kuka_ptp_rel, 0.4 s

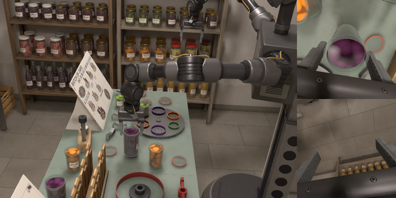R joints 135 44 -135 104 -72 28 -139, 502 -389 300, 0 0 -100, 98 19 0, 110. L joints 101 34 -126 61 -68 22 41, 628 435 131, 0 0 -100, 97 23 0, 77. Torso joints 731. Base. Camera 279 1583 993, 20 -84 -50, -97 -26 4

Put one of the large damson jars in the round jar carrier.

R: PTP_REL {A1 -0.15, A2 -0.27, A3 0.06, A4 -0.18, A5 0.03, A6 0.07, A7 0.09}
L: PTP_REL {A1 2.57, A2 -3.36, A3 6.81, A4 10.20, A5 -4.92, A6 -3.48, A7 12.06}
L: GRIP(67.3)
